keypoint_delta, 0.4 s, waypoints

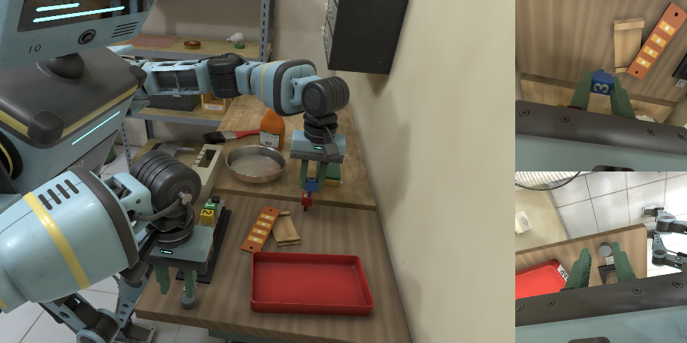R -111 465 358, -1 100 0, -99 -1 13, 31. L 142 440 632, 0 100 -1, -99 0 13, 26. Base. Camera 563, 2 55 84, 100 -4 0

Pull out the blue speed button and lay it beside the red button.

R500500500500500500500499500 L503567500506501500498500501 B500500500
